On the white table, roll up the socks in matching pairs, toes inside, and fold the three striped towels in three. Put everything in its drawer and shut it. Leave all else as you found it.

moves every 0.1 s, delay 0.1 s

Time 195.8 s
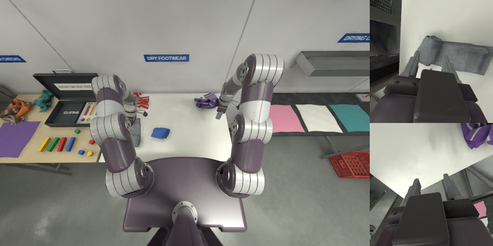C560 R553671367500600500535500594060e548557327 L403688346477589460494539592064e427578334 E500560

L500500494516500500506
L500501495516500500500
L501502495516500501507
L501503495517500501500
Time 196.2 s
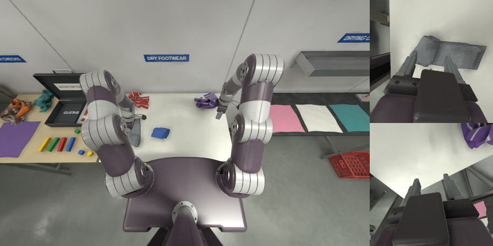C560 R553671367500600500535500594060e548557327 L403689344476595482494517598077e426571328 E500560

L501504495517500501507
L502505496517500501500
L502505496515500500500
L502503496509500500500
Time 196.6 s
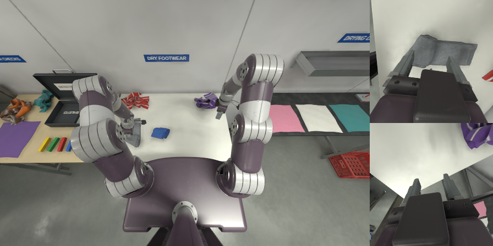C560 R553671367500600500535500594060e548557327 L403692343475597505494493600084e427571318 E500560

hold
L500500498501500500500
L500500499
L500500499500500500500
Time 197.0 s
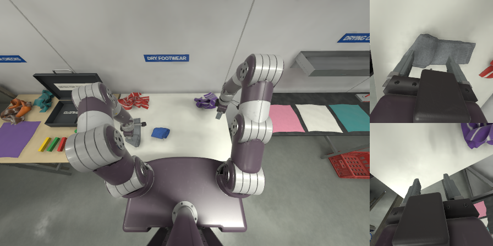C560 R553671368500600500535500594060e548557327 L403692342475596509494489599084e428572315 E500560

hold
hold
L497501487501505500491
L495505476502511501483
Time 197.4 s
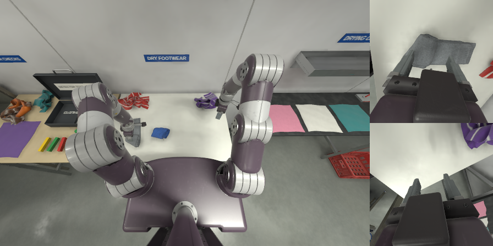C560 R553671367500600500535500594060e548557327 L403693340475596509497489599083e427572313 E500560

L495508476503513501500
L497509482503512501500
L499512490502508501500
L501514497502503500497
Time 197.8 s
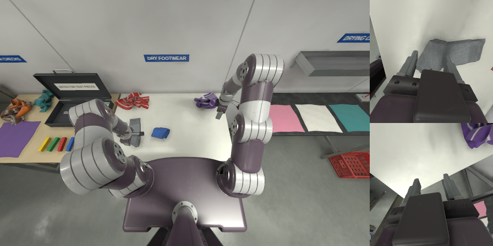C560 R553671368500600500535500594060e548557328 L401697334476596517513486598067e428578301 E500560

L501516500502500500500
L500516500502499500500
L500510500
hold
